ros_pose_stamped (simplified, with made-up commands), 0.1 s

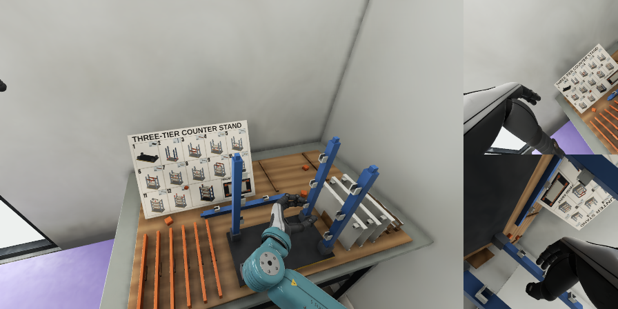R 385 -310 989, 7 -99 -9, 100 8 -4, 40, tips 15 19 124, 21 74 125, 4 74 125. L 418 221 1355, 0 0 -100, -100 0 0, 96, tips 15 12 123, 21 -106 124, 4 -106 125. Base. Head -16 38. Camera 131 -23 1438, 76 -22 -61, -27 -96 0
right_pose: {position: {x: 0.3847, y: -0.3103, z: 0.9891}, orientation: {x: 0.492, y: 0.550, z: -0.469, w: 0.485}}
right_gripper: {position: 0.0399}
right_thumb: {thumb_x: 0.0152, thumb_y: 0.0194, thumb_z: 0.1244}
right_index: {index_x: 0.0211, index_y: 0.0741, index_z: 0.1250}
right_middle: {middle_x: 0.0043, middle_y: 0.0745, middle_z: 0.1253}
left_pose: {position: {x: 0.4182, y: 0.2208, z: 1.3549}, orientation: {x: 0.707, y: -0.707, z: 0.000, w: 0.001}}
left_gripper: {position: 0.0960}
left_thumb: {thumb_x: 0.0152, thumb_y: 0.0120, thumb_z: 0.1231}
left_index: {index_x: 0.0212, index_y: -0.1057, index_z: 0.1242}
left_middle: {middle_x: 0.0041, middle_y: -0.1062, middle_z: 0.1253}
base: {forward: 0.0000, left: 0.0000, turn_left: 0.000}
head: {pan: -0.278, tilt: 0.662}

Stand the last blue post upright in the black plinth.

right_pose: {position: {x: 0.4161, y: -0.3108, z: 0.9721}, orientation: {x: 0.541, y: 0.612, z: -0.386, w: 0.430}}
right_gripper: {position: 0.0398}
right_thumb: {thumb_x: 0.0158, thumb_y: 0.0195, thumb_z: 0.1244}
right_index: {index_x: 0.0211, index_y: 0.0741, index_z: 0.1249}
right_middle: {middle_x: 0.0043, middle_y: 0.0738, middle_z: 0.1253}
left_pose: {position: {x: 0.4178, y: 0.2207, z: 1.3553}, orientation: {x: 0.707, y: -0.707, z: 0.001, w: 0.001}}
